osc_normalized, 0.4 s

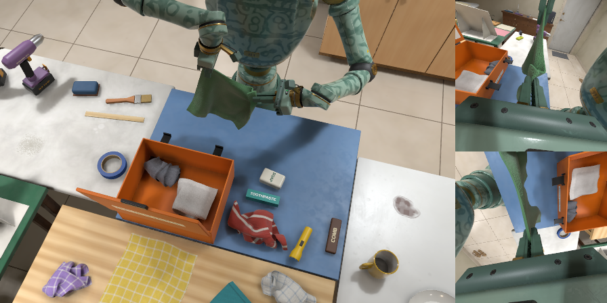R 394 -90 371, -1 -12 -99, 100 0 -1, 3. L 396 72 292, 0 -94 -33, -100 0 -1, 4. Base. Camera 1173 196 1368, -46 -14 -88, -25 97 -2

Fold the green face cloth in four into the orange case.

[0.000, 0.074, 0.113, -0.326, -0.006, 0.006, 0.99, 0.002, -0.183, -0.191, -0.309, -0.005, -0.001, 0.95, 0.000, 0.000, 0.000]
